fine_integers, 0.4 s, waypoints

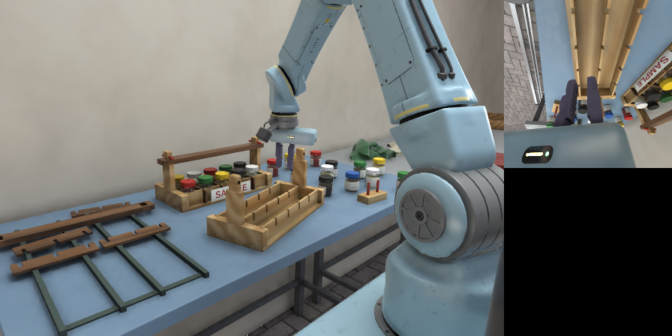R 499 -139 164, 5 -1 -100, 87 48 4, 16. Base. Camera -94 486 383, 72 -64 -26, -67 -75 0
49892,-13852,16437,15692,26638,220,1564,0,0,0

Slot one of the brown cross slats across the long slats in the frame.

52110,-7377,17777,7960,28483,410,2001,-1,0,0
